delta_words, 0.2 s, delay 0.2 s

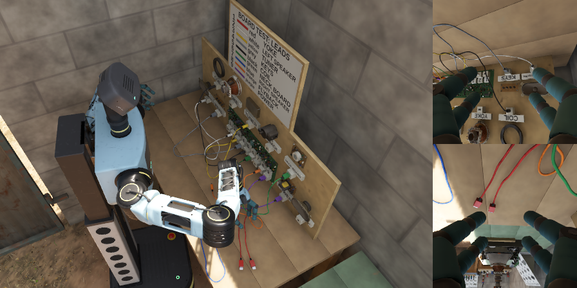R 105 1178 666, 28 86 -42, 83 0 55, 44, tips 18 -30 131, 19 30 131, -19 30 131, -19 -31 131. L -321 1131 1284, 74 67 6, -9 0 100, 65, tips 18 41 131, 19 -41 131, -19 -41 131, -19 41 131. Base. Camera 1318, 0 75 66, 100 0 0

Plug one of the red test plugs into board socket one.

R right 15 down 40 near 68 tipaway 9 cw 16 tipleft 4 open 1t500500500i500500500m500500500r500500500 L right 0 tipaway 0 open 1t500500500i500500500m500500500r500500500
